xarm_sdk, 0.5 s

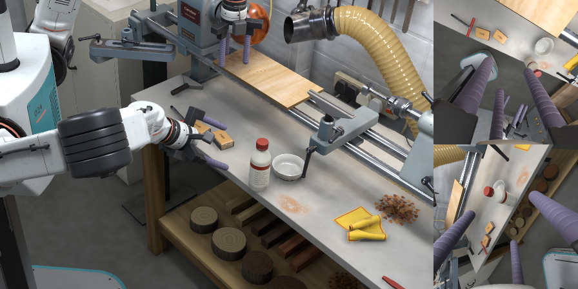R 532 60 210, 65 42 -63, 47 -88 -11, 110. L 557 311 337, 0 0 -100, 99 -12 0, 65. Camera 589 -1124 1182, -3 78 -63, 100 7 3
right.set_servo_cartesian([532.1, 59.9, 210.5, -170.5, -50.2, 20.9])
right.set_gripper_position(806)
left.set_servo_cartesian([556.8, 310.7, 336.8, -179.7, -0.1, 83.0])
left.set_gripper_position(478)

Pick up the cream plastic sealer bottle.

right.set_servo_cartesian([578.4, 84.6, 141.0, -170.8, -64.2, 28.3])
right.set_gripper_position(784)
left.set_servo_cartesian([577.8, 273.4, 298.6, -179.9, 0.0, 43.3])
left.set_gripper_position(434)
